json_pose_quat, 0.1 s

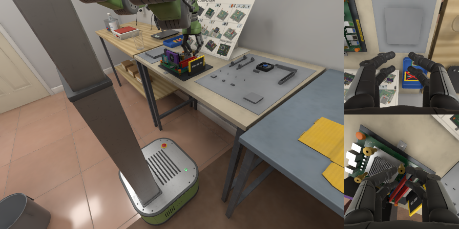R 434 91 873, 0 0 -100, 51 -86 0, 15, tips 18 -16 146, 18 15 146, -18 16 146, -18 -16 146. L 460 398 952, 0 0 -100, 4 100 0, 28, tips 18 22 146, 18 -22 147, -18 -23 147, -18 22 146. Base. Camera -132 -549 1193, 37 65 -66, 80 -59 -13
{"right": {"position": [0.434, 0.091, 0.873], "rotation": [0.000, -0.965, -0.262, -0.002], "gripper": 0.015, "thumb": [0.018, -0.016, 0.146], "index": [0.018, 0.015, 0.146], "middle": [-0.018, 0.016, 0.146], "ring": [-0.018, -0.016, 0.146]}, "left": {"position": [0.460, 0.398, 0.952], "rotation": [0.000, -0.020, -1.000, -0.001], "gripper": 0.028, "thumb": [0.018, 0.022, 0.146], "index": [0.018, -0.022, 0.147], "middle": [-0.018, -0.023, 0.147], "ring": [-0.018, 0.022, 0.146]}, "base": [0.000, 0.000, 0.000]}

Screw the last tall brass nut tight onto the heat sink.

{"right": {"position": [0.436, 0.087, 0.872], "rotation": [0.000, -0.933, -0.359, -0.001], "gripper": 0.000, "thumb": [0.018, -0.013, 0.146], "index": [0.018, 0.012, 0.146], "middle": [-0.018, 0.012, 0.147], "ring": [-0.018, -0.013, 0.146]}, "left": {"index": [0.018, -0.021, 0.147], "ring": [-0.018, 0.023, 0.146]}}
